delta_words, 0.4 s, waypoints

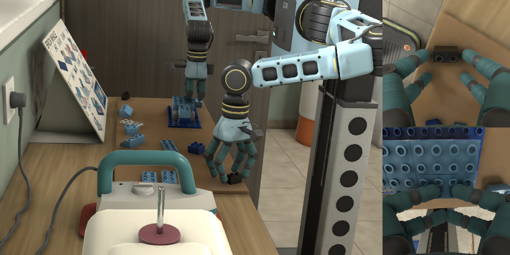R 37 459 1642, 0 100 1, -7 -1 100, 12, tips 19 -14 109, 19 14 109, -19 6 108, -19 -6 108. L 116 477 1145, 0 100 0, -84 0 -54, 41, tips 19 28 131, 19 -29 131, -19 -29 131, -19 28 131. Base. Camera 506, 2 31 95, 100 -6 0

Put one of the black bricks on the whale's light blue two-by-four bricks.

R right 0 tipaway 0 open 10t500495500i500505500m500507500r500493500 L right 0 close 27t500494500i500505500m500514500r500486500 B500500500
